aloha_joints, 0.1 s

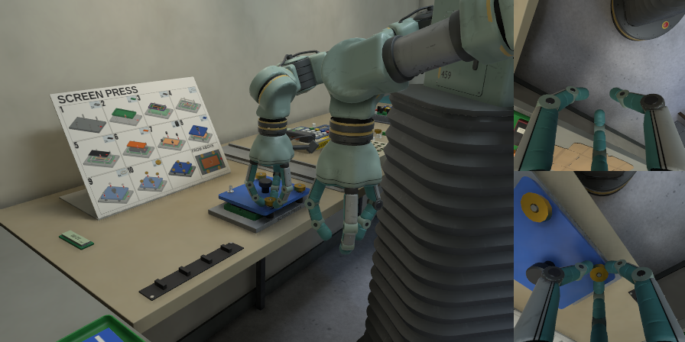R joints 72 12 -81 87 -147 115 153, 502 -5 857, 0 0 -100, 47 88 0, 22, tips 0 -19 147, 16 9 147, -17 9 147. L joints 109 51 -124 112 -109 81 -130, 452 291 921, 0 0 -100, -96 -29 0, 36, tips 0 26 146, 23 -13 147, -23 -13 147. Torso joints 375. Base. Camera 675 832 1229, -16 -93 -34, -99 16 0
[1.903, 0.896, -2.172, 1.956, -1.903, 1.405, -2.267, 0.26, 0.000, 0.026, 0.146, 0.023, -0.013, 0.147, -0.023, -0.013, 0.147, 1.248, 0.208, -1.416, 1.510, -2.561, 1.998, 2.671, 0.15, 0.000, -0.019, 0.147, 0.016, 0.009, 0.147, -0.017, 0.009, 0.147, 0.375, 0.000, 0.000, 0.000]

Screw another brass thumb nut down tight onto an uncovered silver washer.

[1.903, 0.897, -2.172, 1.956, -1.903, 1.405, -2.266, 0.26, 0.000, 0.027, 0.146, 0.023, -0.014, 0.147, -0.023, -0.013, 0.146, 1.245, 0.210, -1.413, 1.511, -2.560, 1.995, 2.673, 0.05, 0.000, -0.012, 0.144, 0.008, 0.007, 0.144, -0.009, 0.003, 0.143, 0.375, 0.000, 0.000, 0.000]
